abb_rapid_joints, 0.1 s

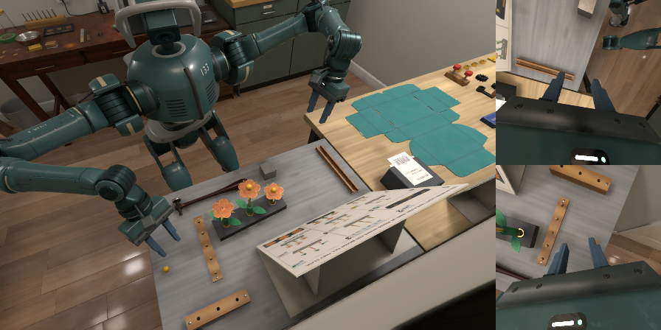R joints 127 72 -123 124 -99 66 34, 454 -293 98, 45 6 -89, 31 -95 9, 38. L joints 132 59 -115 103 -59 91 -59, 419 271 191, -2 -18 -98, -99 17 -1, 50. Torso joints 287. Base. Camera 749 -252 694, -49 36 -79, 62 78 -2
T_ROB_R: MoveAbsJ [126.6,71.7,-122.9,123.9,-98.7,65.9,34.1], vmax, fine, tool0;
T_ROB_R: g_MoveTo 38.0;
T_ROB_L: MoveAbsJ [132.1,59.4,-115.4,102.9,-59.1,91.0,-58.9], vmax, fine, tool0;
T_ROB_L: g_MoveTo 50.5;
Set_torso [286.9];
Set_base [0.0,0.0,0.0];

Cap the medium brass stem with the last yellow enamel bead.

T_ROB_R: MoveAbsJ [121.4,80.5,-122.6,125.5,-107.9,62.0,43.0], vmax, fine, tool0;
